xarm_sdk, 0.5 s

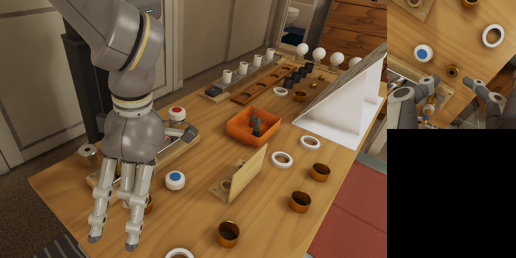R 662 -347 75, 0 0 -100, 53 -85 0, 49, tips 0 -37 176, 30 124 157, 0 35 178, -30 125 156. Base. Camera 956 -540 468, -53 61 -60, 73 68 4
arm.set_servo_cartesian([661.6, -347.0, 74.7, 179.9, 0.2, 32.0])
arm.set_gripper_position(273)
arm.move_thumb(0.0, -37.2, 175.6)
arm.move_index(30.3, 124.5, 156.9)
arm.move_middle(0.0, 34.9, 177.6)
arm.move_ring(-30.3, 125.2, 156.4)
base.move(0.0, 0.0, 0.0)

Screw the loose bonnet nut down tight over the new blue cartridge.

arm.set_servo_cartesian([662.4, -347.1, 27.6, 179.9, 0.1, 31.9])
arm.set_gripper_position(103)
arm.move_thumb(0.0, -24.2, 175.6)
arm.move_index(30.3, 123.7, 157.7)
arm.move_middle(0.0, 22.2, 177.6)
arm.move_ring(-30.3, 125.7, 156.4)
